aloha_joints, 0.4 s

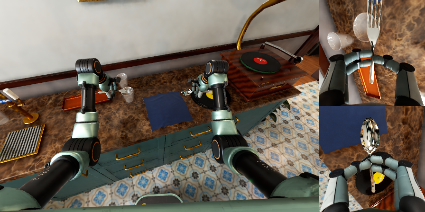R joints 36 3 83 9 -97 1, 666 -229 1021, 37 10 -92, 93 0 37, 0, tips 0 -11 130, 12 5 131, -12 5 131. L joints 38 3 85 9 -100 1, 665 236 1039, 37 -10 -92, -93 -1 -37, 1, tips 0 10 129, 12 -8 131, -12 -8 130. Torso joints 804. Base. Camera 134 2 1559, 62 -3 -78, -4 -100 0
[0.656, 0.050, 1.475, 0.150, -1.746, 0.018, 0.01, 0.000, 0.010, 0.129, 0.012, -0.008, 0.131, -0.012, -0.008, 0.130, 0.632, 0.049, 1.449, 0.154, -1.695, 0.009, 0.00, 0.000, -0.011, 0.130, 0.012, 0.005, 0.131, -0.012, 0.005, 0.131, 0.804, 0.000, 0.000, 0.000]

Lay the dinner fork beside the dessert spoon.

[0.654, 0.048, 1.481, 0.148, -1.748, 0.019, 0.00, 0.000, 0.005, 0.126, 0.012, -0.002, 0.127, -0.012, -0.003, 0.127, 0.629, 0.052, 1.454, 0.157, -1.697, 0.010, 0.00, 0.000, -0.008, 0.129, 0.012, 0.001, 0.128, -0.012, 0.003, 0.130, 0.804, -0.034, -0.071, 0.074]
